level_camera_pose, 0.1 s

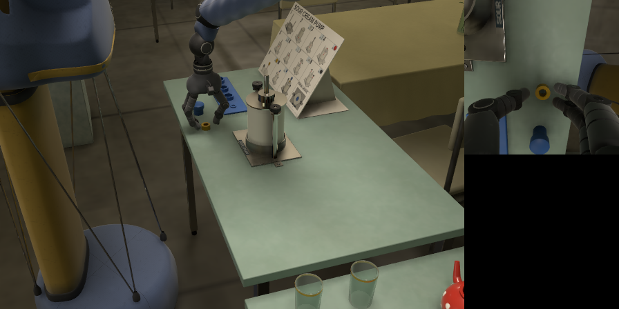R -110 845 1493, -1 100 0, -96 -1 -27, 43, tips 0 -34 176, 15 32 178, -15 32 178. Base. Camera 876, -2 55 84, 100 3 0
R472711623499600500404499473043t500500500i500500500m500500500 B500500500

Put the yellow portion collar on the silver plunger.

R472713623499600500404499473043m500501500
